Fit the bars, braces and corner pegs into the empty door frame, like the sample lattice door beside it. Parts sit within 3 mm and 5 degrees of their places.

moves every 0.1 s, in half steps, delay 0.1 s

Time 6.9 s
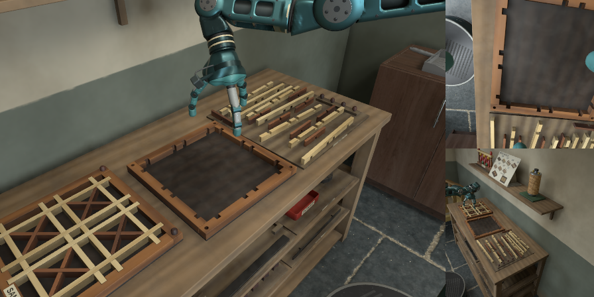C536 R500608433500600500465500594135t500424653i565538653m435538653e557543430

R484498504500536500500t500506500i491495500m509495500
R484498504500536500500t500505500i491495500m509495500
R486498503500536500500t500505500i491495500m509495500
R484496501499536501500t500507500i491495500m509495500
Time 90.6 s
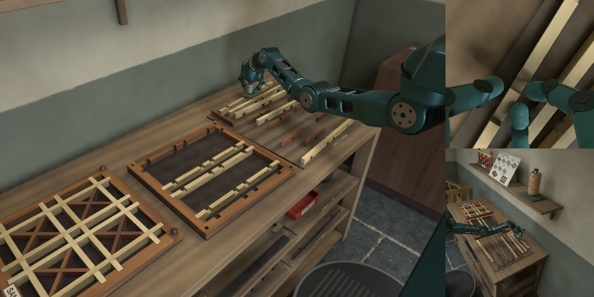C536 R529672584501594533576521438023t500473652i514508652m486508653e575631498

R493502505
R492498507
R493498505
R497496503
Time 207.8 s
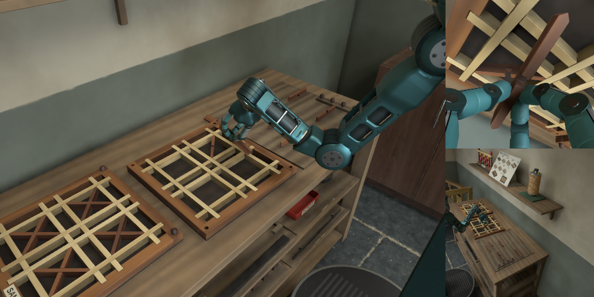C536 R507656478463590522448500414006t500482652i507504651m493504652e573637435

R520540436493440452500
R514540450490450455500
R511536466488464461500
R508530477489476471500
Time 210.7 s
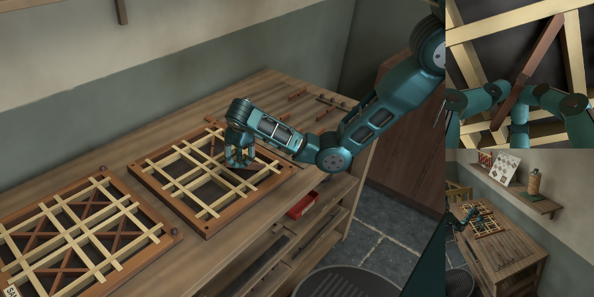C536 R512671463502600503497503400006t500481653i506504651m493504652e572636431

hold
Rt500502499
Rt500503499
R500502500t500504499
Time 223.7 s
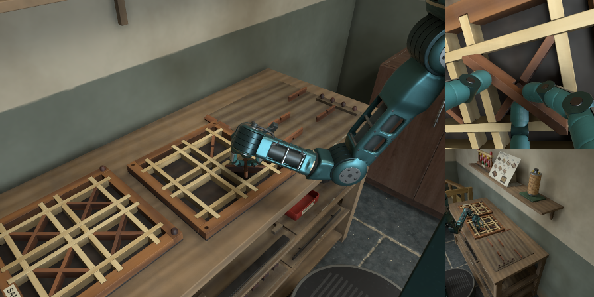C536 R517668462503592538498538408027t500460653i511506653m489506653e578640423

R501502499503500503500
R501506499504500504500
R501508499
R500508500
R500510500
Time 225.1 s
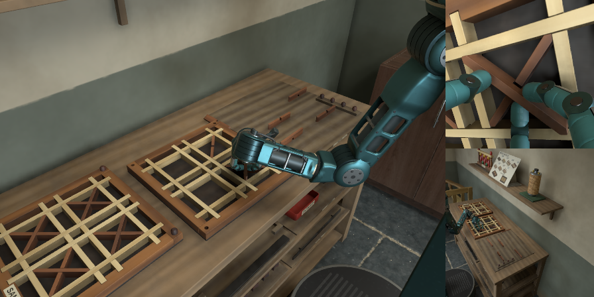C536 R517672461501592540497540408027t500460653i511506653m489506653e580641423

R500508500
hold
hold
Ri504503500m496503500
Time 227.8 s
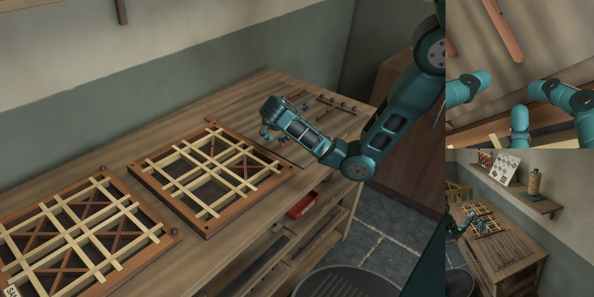C536 R546663491510592537473538412034t500459653i515509652m484509653e591644431

R574496579500520497500
R574496579500520500500
R573498578500520500500
R575500577500520500500
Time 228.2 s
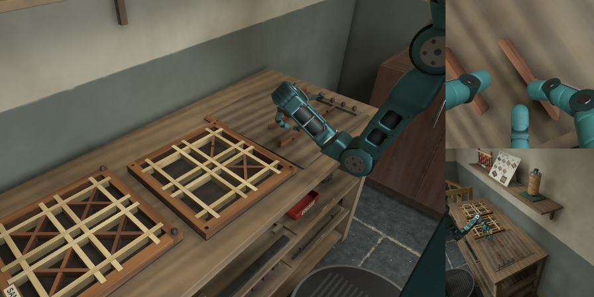C536 R562663508516593534460538416034t500459653i515509652m484509653e593644436

R574500579501520499500
R574502579501520499500
R573504578500520500500
R573506578500520500500
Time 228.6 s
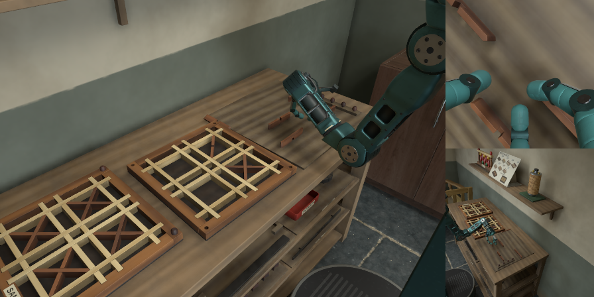C536 R578663524521593531449538423034t500459653i515509652m484509653e594642444

R574506579501520499500
R572508575501518499500
R562510565501516501500
R551510554501514501500
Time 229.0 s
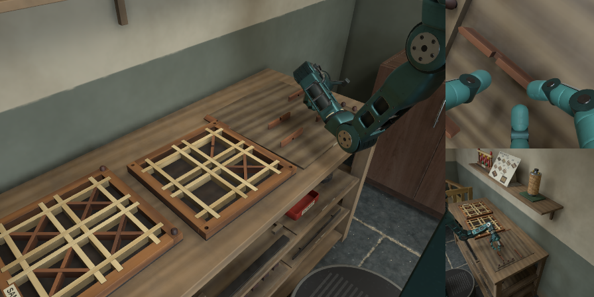C536 R593665540525593527439537430034t500459653i515509652m484509653e595639455

R536508540501510499500
R525508526501506499500
R513506512
hold
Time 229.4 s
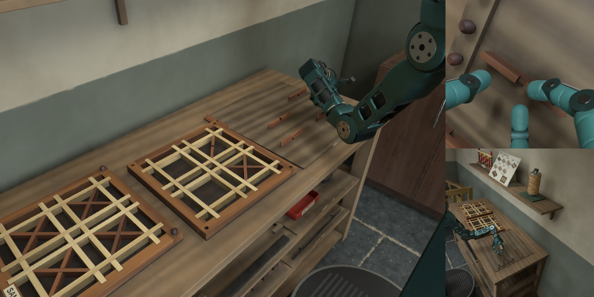C536 R600667548527593526434537435034t500459653i515509652m484509653e596636461

R499500499500500500500
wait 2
R500510500
R500522500
R500530500
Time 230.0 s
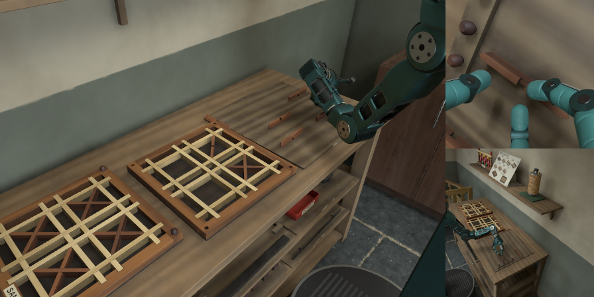C536 R600667548527593526434537435034t500459653i515509652m484509653e597636462

R500530500
R499524499
R499518499
hold
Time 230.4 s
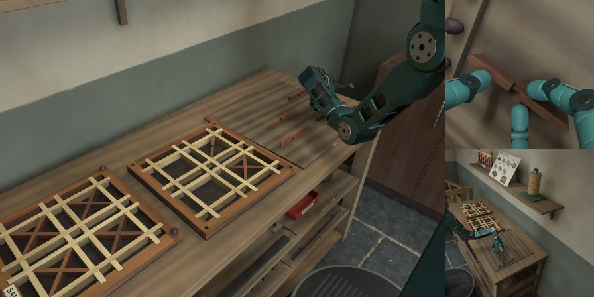C536 R600673548527593526434537435034t500459653i515509652m484509653e597637461

hold
R500500500
hold
Ri496497500m505497500
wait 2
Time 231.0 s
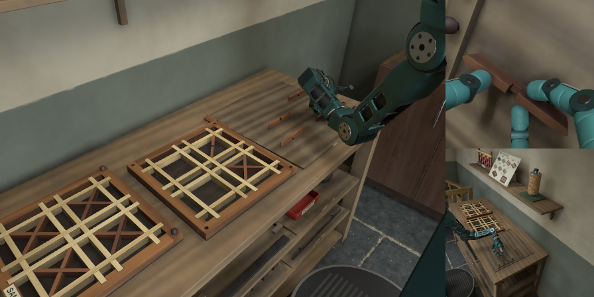C536 R600674548527593526434537435033t500459653i514508652m485509653e597637460

hold
Ri496498499m504498499
Ri495497499m505497498
Ri493496498m506496497
Ri493496497m507496496
Ri492496496m508495496
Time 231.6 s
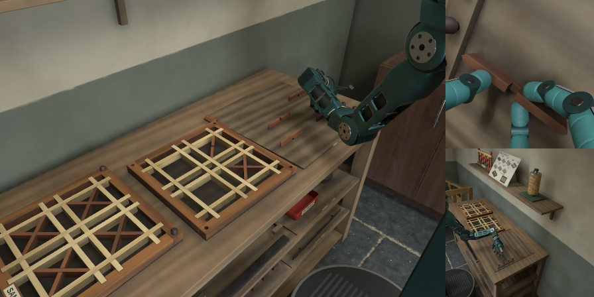C536 R600674548527593526434537435028t500460653i511507654m488507653e597637460

Ri492496495m509495495
hold
hold
R500492500
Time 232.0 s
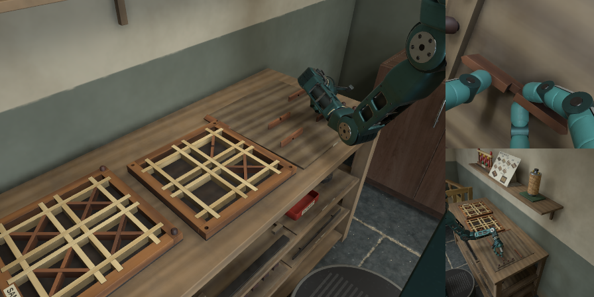C536 R600674548527593526434537435027t500460653i511506653m489506653e597637460

R500482500
R500470500
R500464500
R500466500
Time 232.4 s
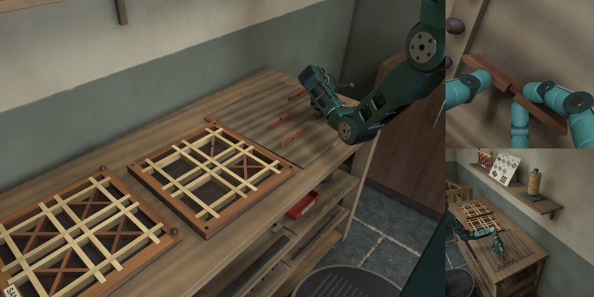C536 R600671548527593526434537435027t500460653i511506653m489506653e597637461

R500472500
R500484500
R500494500
hold
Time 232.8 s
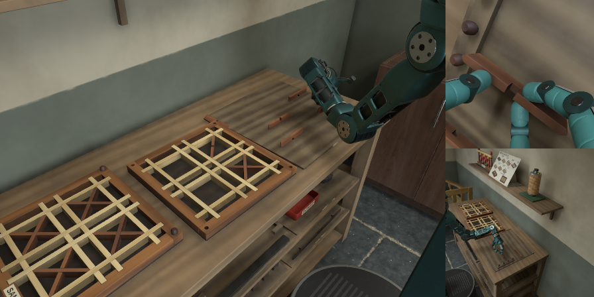C536 R600666548526593526434537435027t500460653i511506653m489506653e596636462

hold
R484492485500498500500
R467486465503494500500
R446482443503488500500
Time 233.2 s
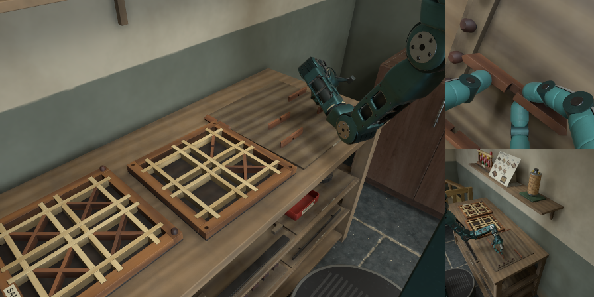C536 R598664546526593527435537434027t500460653i511506653m489506653e596636461

R432484427503486500500
R422486420504484501500
R420488418504484501500
R422492420503484500500
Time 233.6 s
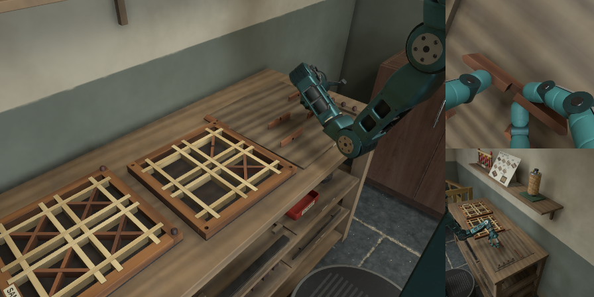C536 R584661531523592532442540429027t500460653i511506653m489506653e594640451

R422494420501486501500
R420496418501486501500
R420494418501484501500
R420496418500484503500
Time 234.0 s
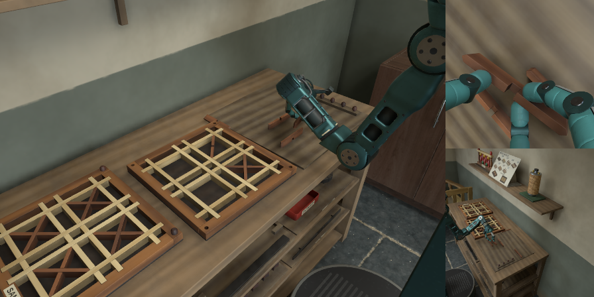C536 R567660514519591537450541424027t500460653i511506653m489506653e592643441

R420498418500484503500
R420500418499484501500
R422500420499484501500
R420500421497484500500
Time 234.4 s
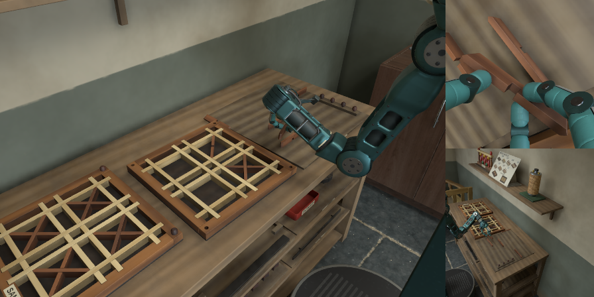C536 R551659497513591539458541419027t500460653i511506653m489506653e589643435

R419502420497484500500
R419504420497484500500
R422504420497484500500
R422504420497484500500
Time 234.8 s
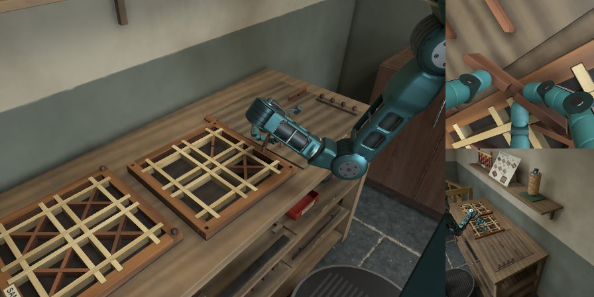C536 R534660480509591540468540414027t500460653i511506653m489506653e583641430

R422506420497484500500
R422508420496484499500
R422510420496484499500
R422510420497484497500
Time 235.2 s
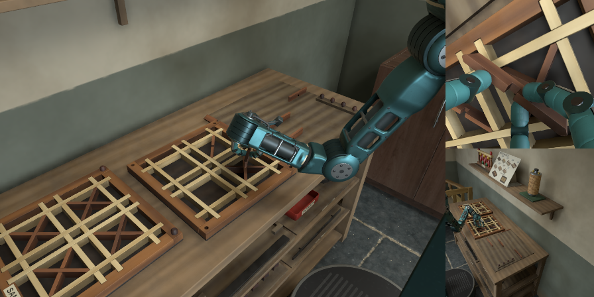C536 R517661463506592539479539411027t500460653i511506653m489506653e574638425

R422512420497484497500
R420512421497484497500
R422514423498486496500
R433514431498488496500
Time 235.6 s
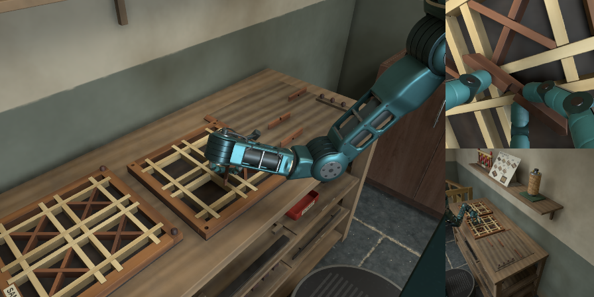C536 R501664446504592539490539408027t500460653i511506653m489506653e562631417

R446516443499488499500
R462516461499490499500
R474512475
R487506488
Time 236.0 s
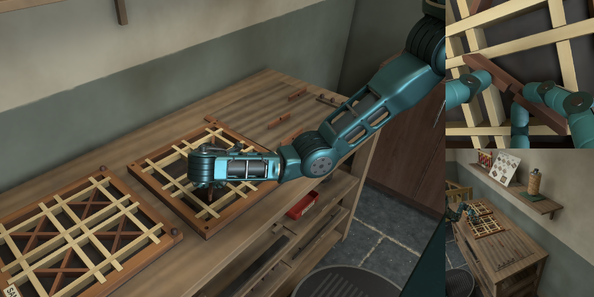C536 R490667436504592539498539408027t500460653i511506653m489506653e553622411

R496502496499498501500
hold
hold
R503502500501500501500
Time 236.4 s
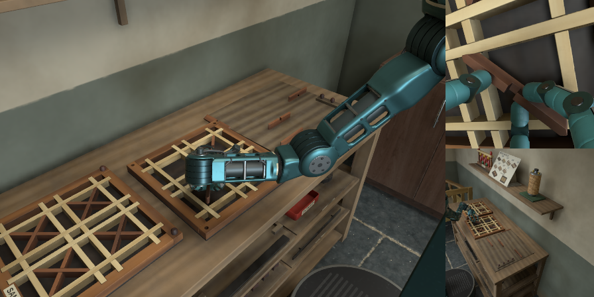C536 R489668435503592538498538408027t500460653i511506653m489506653e552621410

R503506500503500503500
R501508499
R500508500
R500510500
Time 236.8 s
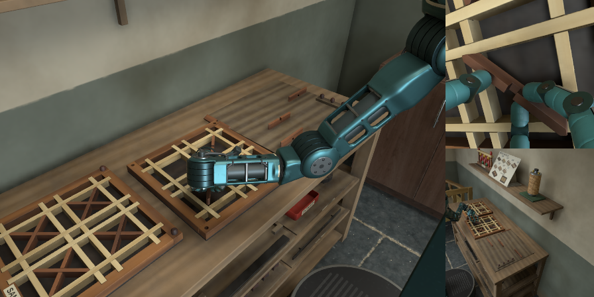C536 R489669434501592539498539408027t500460653i511506653m489506653e552622410

R501512501
hold
hold
hold
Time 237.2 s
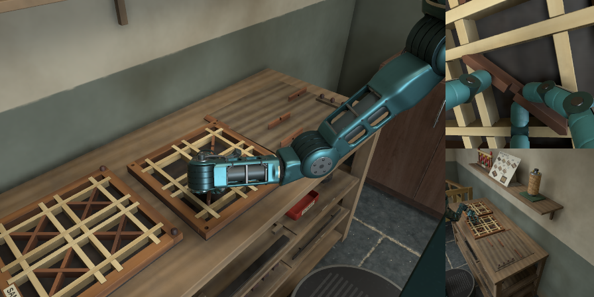C536 R489671435502592539498539408027t500460653i511506653m489506653e553622410

R500508500
R500516500
R500518500
R500514500
hold
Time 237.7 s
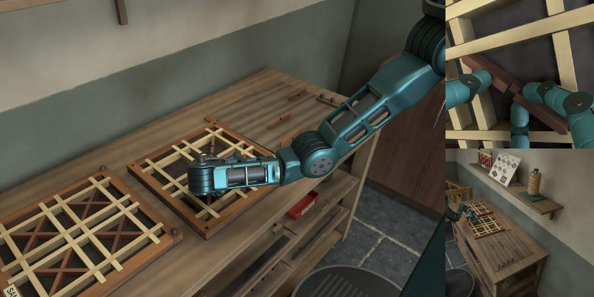C536 R489673435501592539498539408027t500460653i511506653m489506653e552622410

R500502500
R500500500
hold
Ri504503500m496503500
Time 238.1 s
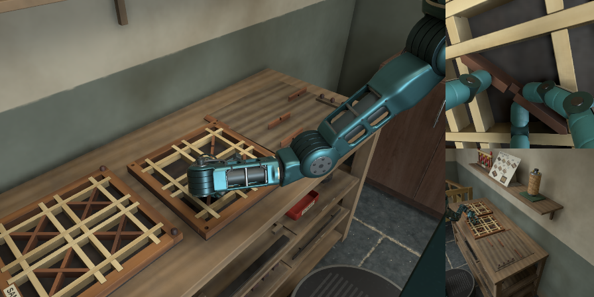C536 R489674434501592539498539408027t500460653i511506653m489506653e552621410

Ri507504500m493504500
Ri506504499m494504499
Rm495503500
Ri501500500m499500500
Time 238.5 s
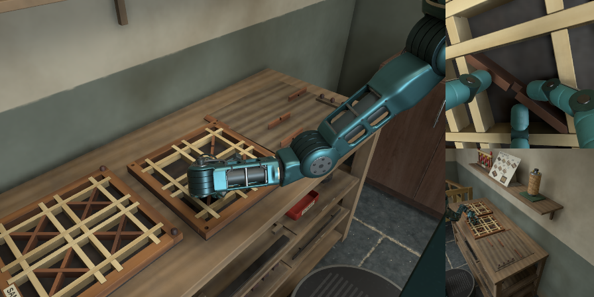C536 R489674434501592539498539408035t500460653i516509652m484509652e552621410

Ri498499501m502499501
Rm504497501
hold
Rm501499500
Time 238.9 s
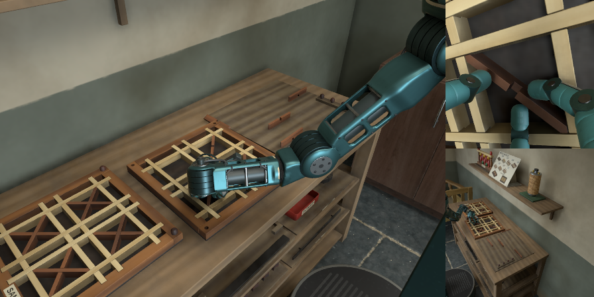C536 R489674434501592539498539408034t500459653i516509653m485509653e552621410

hold
Rm498501500
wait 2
R500478500
R503458506
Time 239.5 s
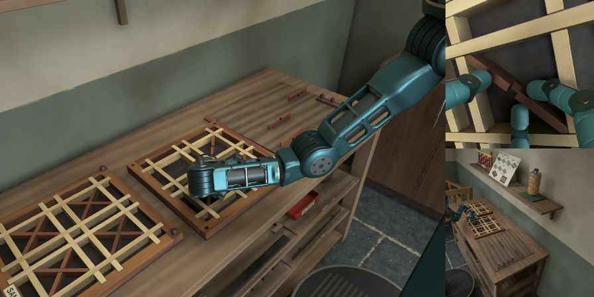C536 R489674434502592539498539408034t500459653i515509653m485509653e552621410

R516458524500506500500
R531472549500512500500
R544482573500516500500
R553486586500518500500
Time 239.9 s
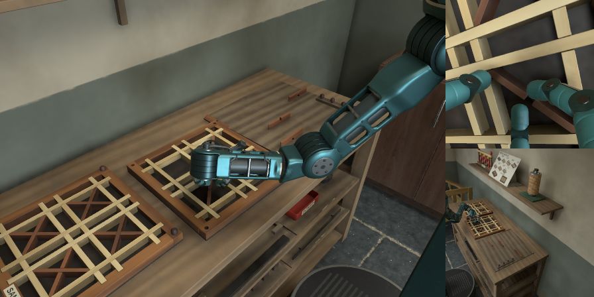C536 R494666441503592539493539408034t500459653i515509653m485509653e555624413

R557488591500520500500
R556488589500522500500
R556490589501522499500
R556492589501520499500
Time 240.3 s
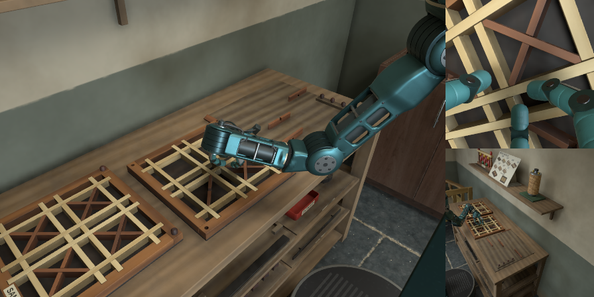C536 R505664460508592537479538410034t500459653i515509653m485509653e561630422

R556494592500520500500
R556496592500520500500
R556496592500520500500
R557498591500520500500
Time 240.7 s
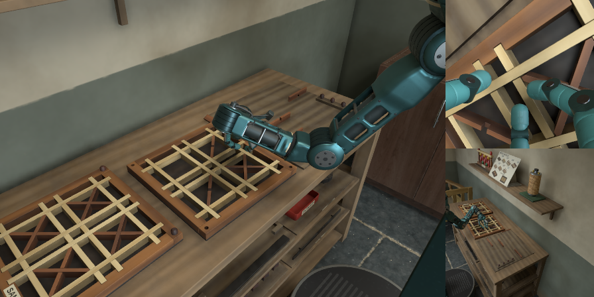C536 R517663479514592535466538414034t500459653i515509653m485509653e565633431

R556500589501520499500
R556500589501520499500
R556500589500520500500
R556502589500520500500
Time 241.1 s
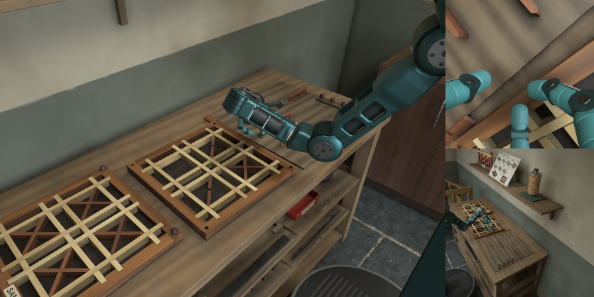C536 R529663498519593533454538420034t500459653i515509653m485509653e569633439

R556504592500520500500
R557506591501520501500
R556506589501520501500
R553508586500520500500
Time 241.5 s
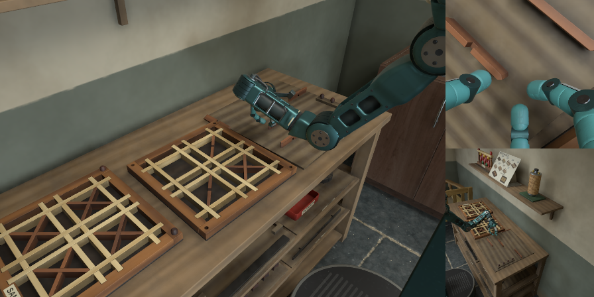C536 R541664517523593529443537427034t500459653i515509653m485509653e571632449

R547510578500518500500
R540510563503514500500
R529510545503510500500
R519508529500506500500
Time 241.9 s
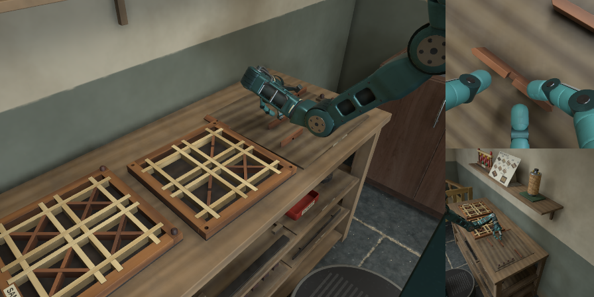C536 R551666532527593526434537434034t500459653i515509653m485509653e572628459

R507504515
R502502504
hold
hold
R500500500
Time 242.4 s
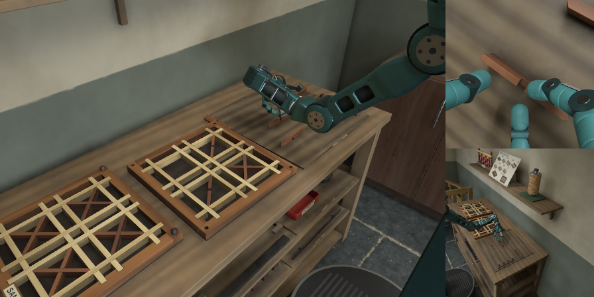C536 R552667534527593526433537436034t500459653i515509653m485509653e572626462

R500502500
R500512500
R499522499
R499528499
R499530499
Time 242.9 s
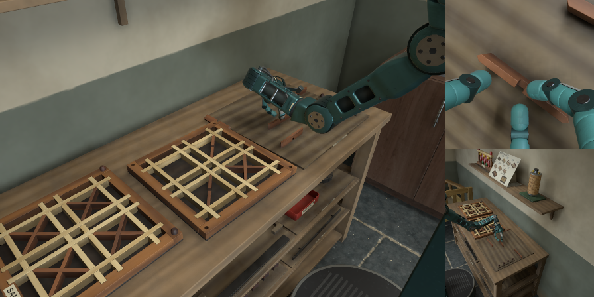C536 R552669534527593526433537435034t500459653i515509653m485509653e572626462

R500524500
R500516500
R500508500
hold
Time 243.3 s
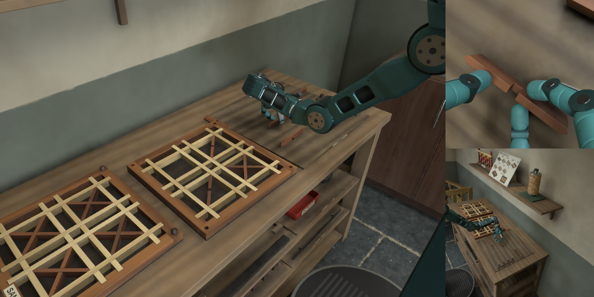C536 R552674534527593526433537435034t500459653i515509653m485509653e572626462

hold
R500500500
Ri495497500m505497500
hold
hold
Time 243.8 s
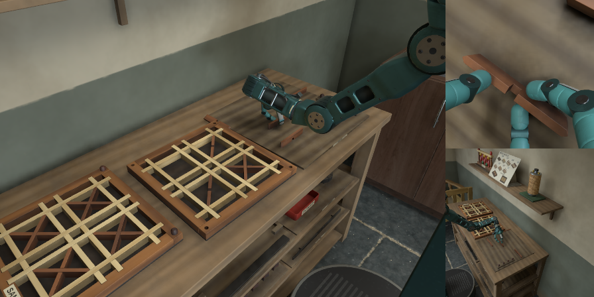C536 R552674534527593526433537435031t500459653i513508653m486508653e572626462

Ri498499499m503498499
Ri497498498m504498497
Ri496497497m506497496
Ri494497496m506496496
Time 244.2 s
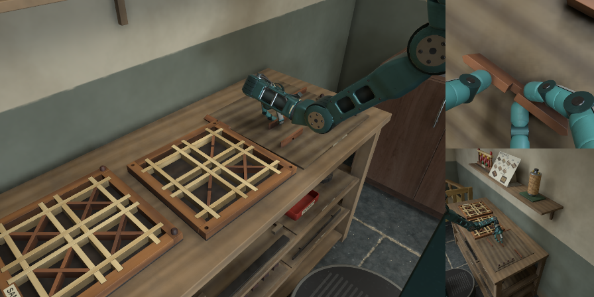C536 R552674534527593526433537435028t500460653i512507653m488507653e572626462

Ri493496496m507496496
Ri493496496m507496496
Ri492495496m508496496
hold
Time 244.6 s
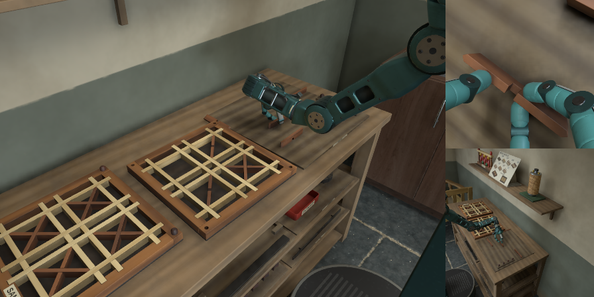C536 R552674534527593526433537435027t500460653i511506652m489506652e572626462

hold
R500492500
R500482500
R500472500
R500464500
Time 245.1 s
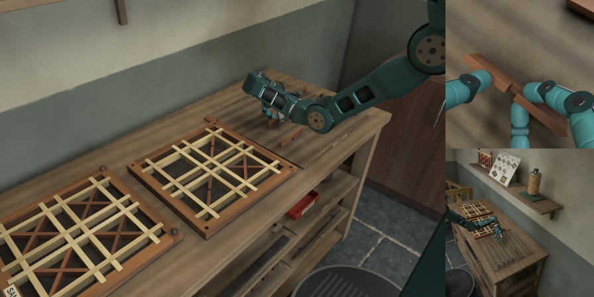C536 R552672534527593526433537436027t500460653i511506652m489506652e572626462

R500464500
R500472500
R500484500
hold
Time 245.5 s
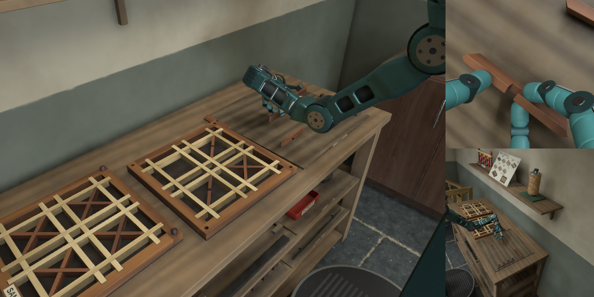C536 R552666534527593526433537435027t500460653i511506652m489506652e572626462

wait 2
R500502500
Re501494499
Re501486499
Re503480497
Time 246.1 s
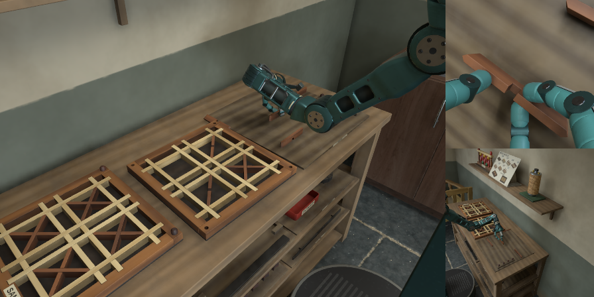C536 R552666534527593526433537435027t500460653i511506652m489506652e572626462

Re503474497
R500502500e501468499
Re501462499
Re501460499
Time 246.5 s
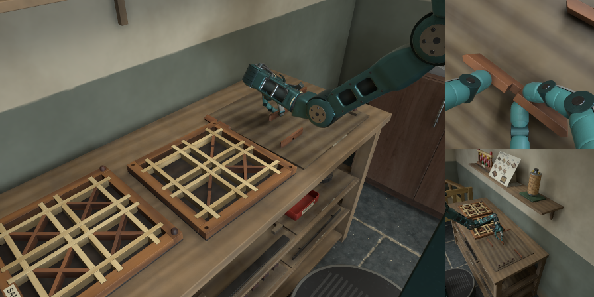C536 R552666534527593526433537435027t500460653i511506652m489506652e572620462

Re500458500
Re499458501
Re497456503
R500498500e496454504
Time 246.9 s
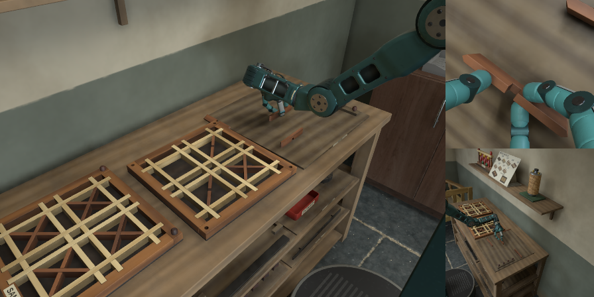C536 R552666534527593526433537435027t500460653i511506652m489506652e572612462

Re496456504
Re496464504
Re497474503
R500498500
